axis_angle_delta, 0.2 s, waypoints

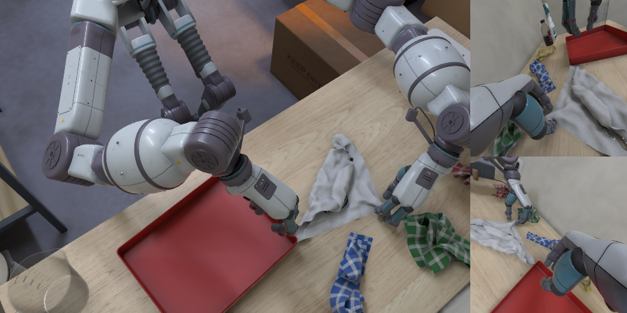R 844 -224 980, 0 1 -100, 93 38 0, 27, tips 22 34 153, 30 81 154, 6 82 154. L 954 55 879, -17 -9 -98, -48 88 0, 26, tips 21 -35 153, 30 -81 155, 6 -82 155. Base. Camera 1067 -472 1790, -41 29 -87, 58 81 0

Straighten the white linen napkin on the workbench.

right position: 0.0 0.0 0.0; gripper: 2.7; thumb: 0.0 -0.1 0.0; index: 0.0 0.0 0.0; middle: 0.0 0.0 0.0
left position: 0.0 0.0 0.2; thumb: 0.0 0.0 0.0; index: 0.0 0.0 0.0; middle: 0.0 0.0 -0.1
base: 0.0 0.0 0.0
